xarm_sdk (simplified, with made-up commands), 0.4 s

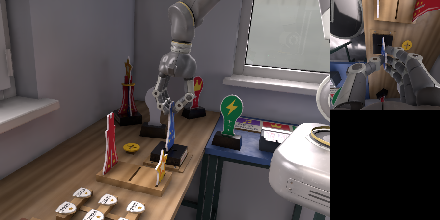R 531 -27 193, 8 3 -100, 94 34 8, 0, tips 0 -12 175, 30 9 178, 0 10 178, -30 9 177. Camera 33 693 473, 56 -77 -32, -80 -60 5
arm.set_servo_cartesian([531.0, -26.6, 192.7, 175.4, 0.1, 110.1])
arm.set_gripper_position(0)
arm.move_thumb(0.0, -11.9, 175.0)
arm.move_index(30.3, 9.1, 177.6)
arm.move_middle(0.0, 10.3, 177.8)
arm.move_ring(-30.3, 8.7, 177.5)

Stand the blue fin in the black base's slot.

arm.set_servo_cartesian([532.4, -25.9, 184.9, 175.3, 0.1, 110.6])
arm.move_thumb(0.0, 4.6, 167.0)
arm.move_index(30.3, 0.5, 173.9)
arm.move_middle(0.0, -0.5, 173.5)
arm.move_ring(-30.3, 1.6, 174.1)
